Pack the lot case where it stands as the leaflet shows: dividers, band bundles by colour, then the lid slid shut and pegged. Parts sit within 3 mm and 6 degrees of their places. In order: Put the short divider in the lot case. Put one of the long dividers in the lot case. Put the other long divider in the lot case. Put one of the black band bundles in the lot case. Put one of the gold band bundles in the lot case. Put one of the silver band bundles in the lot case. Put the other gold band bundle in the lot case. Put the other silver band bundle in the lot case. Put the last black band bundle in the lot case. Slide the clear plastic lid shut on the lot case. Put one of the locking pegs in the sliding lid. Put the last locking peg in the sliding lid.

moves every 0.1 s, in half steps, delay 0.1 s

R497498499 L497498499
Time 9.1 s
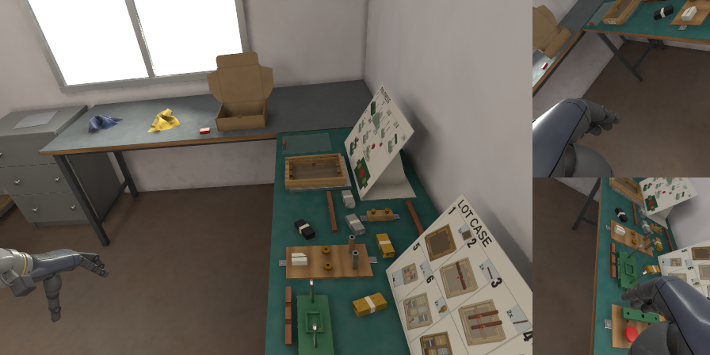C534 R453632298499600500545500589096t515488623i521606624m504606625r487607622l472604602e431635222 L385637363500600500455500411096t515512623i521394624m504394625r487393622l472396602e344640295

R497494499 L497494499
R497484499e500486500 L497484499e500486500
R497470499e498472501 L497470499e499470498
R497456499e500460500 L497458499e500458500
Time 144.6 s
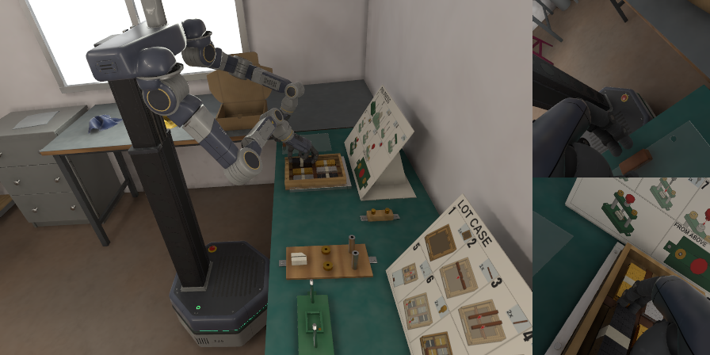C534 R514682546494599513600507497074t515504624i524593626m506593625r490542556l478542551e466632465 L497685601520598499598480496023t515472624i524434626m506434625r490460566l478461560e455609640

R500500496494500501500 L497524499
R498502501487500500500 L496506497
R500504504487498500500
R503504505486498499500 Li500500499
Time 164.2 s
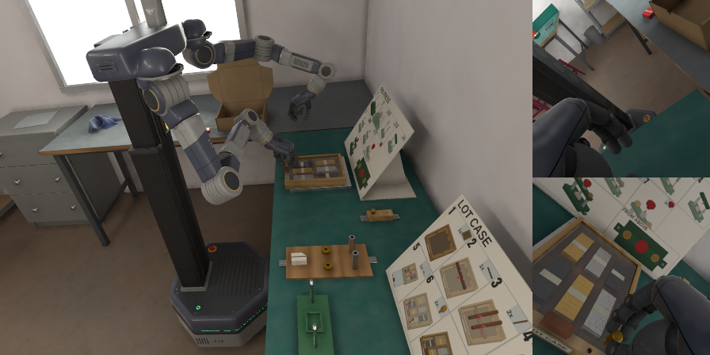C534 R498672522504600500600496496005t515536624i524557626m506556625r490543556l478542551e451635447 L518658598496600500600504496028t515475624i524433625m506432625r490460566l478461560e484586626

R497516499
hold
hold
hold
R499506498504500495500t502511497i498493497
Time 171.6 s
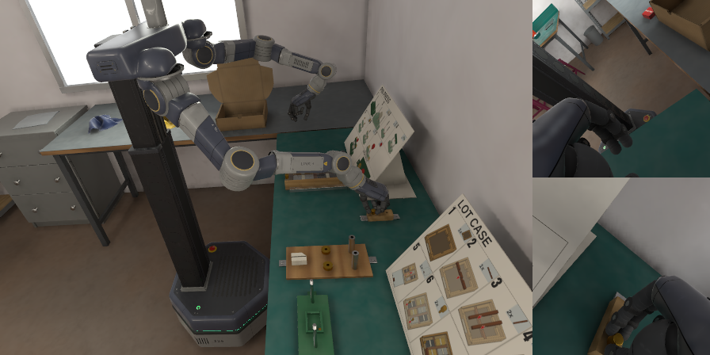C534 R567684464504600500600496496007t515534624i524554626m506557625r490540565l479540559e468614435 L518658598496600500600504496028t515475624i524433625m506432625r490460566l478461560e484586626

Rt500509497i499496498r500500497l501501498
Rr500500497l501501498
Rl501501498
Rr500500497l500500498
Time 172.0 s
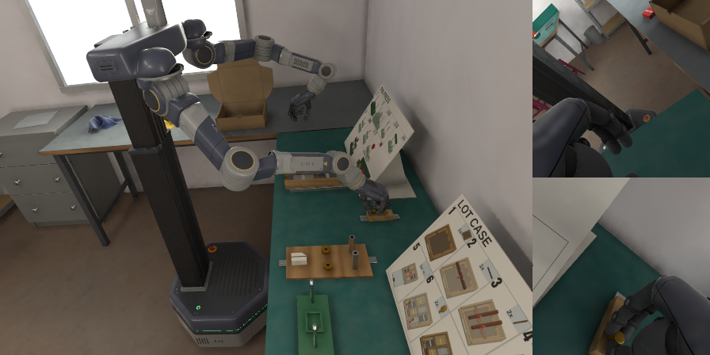C534 R567684464504600500600496496005t515536624i524554625m506557625r490540561l479541555e468614435 L518658598496600500600504496028t515475624i524433625m506432625r490460566l478461560e484586626

hold
R497494499r500501497l500500498
R497474499
R496448502
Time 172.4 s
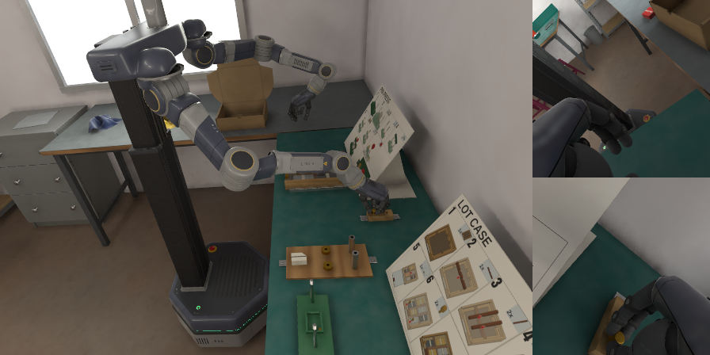C534 R567682464504600500600496496005t515536624i524554625m506558625r490541558l478541553e468613434 L519658598496600500600504496028t515475624i524433625m506432625r490460566l478461560e484586626

R487424514t500508498r500501498l500501498
R475416529e497476477
R456440553m500495497r500501499e494488485
R440472574t501510497i499495499m500494497r500501500e490508499
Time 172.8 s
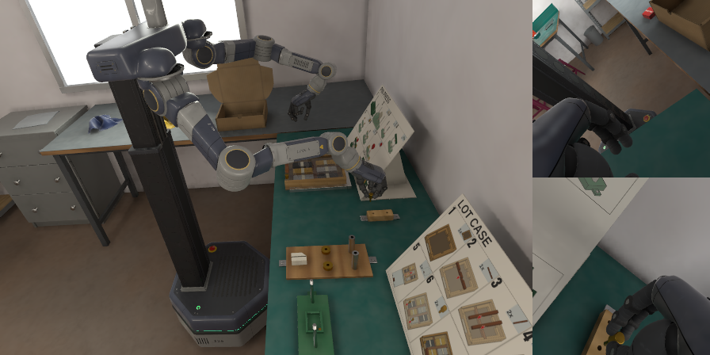C534 R562667471504600500600496496005t515536624i524554625m506558625r490542556l478542551e466610429 L518658598496600500600504496028t515475624i524433625m506432625r490460566l478461560e484586626

R432492585t501512496i499495498m500493497e491520509
R431498587e495524516
R431500587t501513496i498494498m500492497e500524521
R431500587e504522525
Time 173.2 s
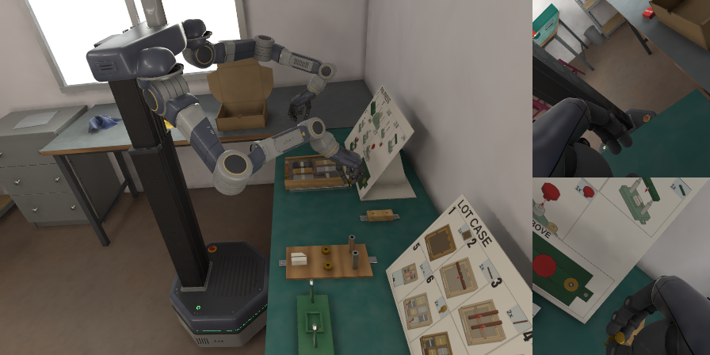C534 R547666489504600500600496496004t515536624i524554625m506557625r490543556l478542551e464615432 L518658598496600500600504496028t515475624i524433625m506432625r490460566l478461560e484586626

R432500585m500492496e509520529
R432498585e512520535
R432500585e515520540
R433500586t500509497i500496498m500494497e518520545
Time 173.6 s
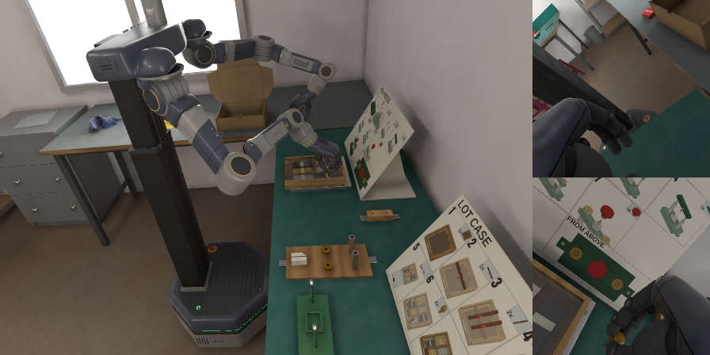C534 R532666508504600500600496496004t515536624i523553625m506557625r490543556l478542551e465620439 L518658598496600500600504496028t515475624i524433625m506432625r490460566l478461560e484586626

R433498586t500510497e519518551
R432500585t500509497e522516557
R432500585i499497499e522516561
R432500585t500511497i498496499m500493497e520514566
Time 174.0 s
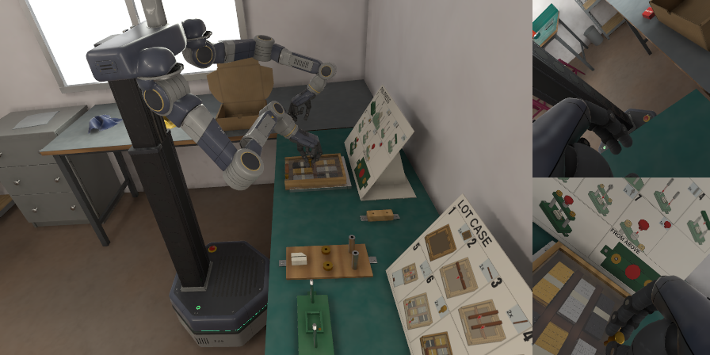C534 R517666526504600499600496496005t515536624i524553625m506557625r490543556l478542551e469624451 L518658598496600500600504496028t515475624i524433625m506432625r490460566l478461560e484586626

R432498585t500512496e518510572
R434502584t500513496i498494498m500492497e516510576
R439514576m499492496e510512572
R447528563e501512561
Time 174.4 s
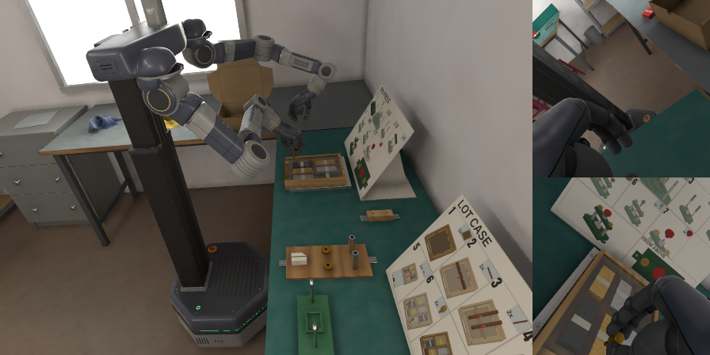C534 R503667545504600499600496496004t514536624i523553625m506558625r490543556l478542551e473626467 L518658598496600500600504496028t515475624i524433625m506432625r490460566l478461560e484586626

R466536539i499495498e494510535
R487536514e491508512
R496522500
R496508497
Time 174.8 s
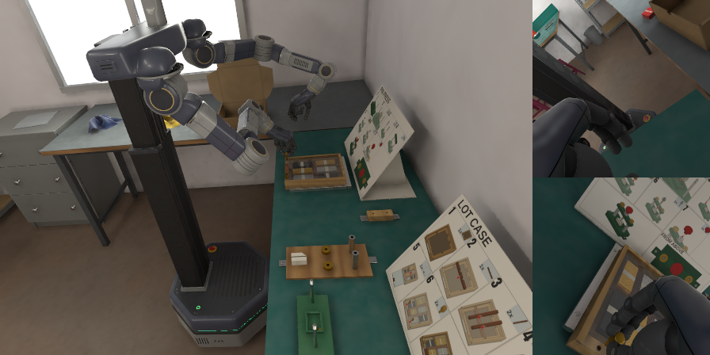C534 R499674550504600499600496496004t514536624i524553625m506557625r490543556l478542551e471628472 L518658598496600500600504496028t515475624i524433625m506432625r490460566l478461560e484586626

hold
hold
R499504498502500499500
R499512498504500498500
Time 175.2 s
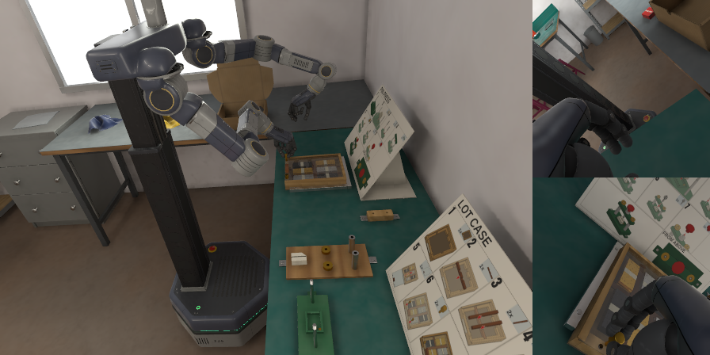C534 R499675550504600500600496496004t514536624i524553625m506557625r490543556l478542551e471628472 L518658598496600500600504496028t515475624i524433625m506432625r490460566l478461560e484586626

R498514496504500498500
R498510496
R499508498
R499508498
